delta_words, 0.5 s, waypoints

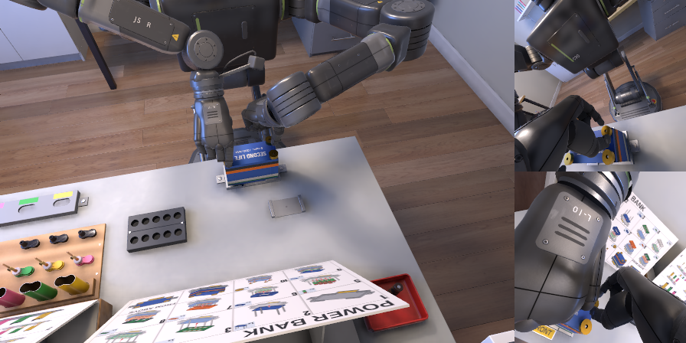R -85 556 436, 0 100 0, 16 0 -99, 10, tips 16 30 124, 16 64 126, 7 45 63, -10 43 56, -22 42 51. L 11 557 495, 0 100 0, 49 -1 -87, 10, tips 17 -30 125, 16 -64 126, 7 -45 63, -10 -43 56, -22 -42 51. Base. Camera 669, -3 82 58, 100 3 0

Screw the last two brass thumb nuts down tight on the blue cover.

R left 1 up 7 ccw 46 open 6t499496500i499504500m500500508r500497507l500498505 L up 6 ccw 46 open 5t499504500i499497500m500500508r500503509l500502506 B500500500
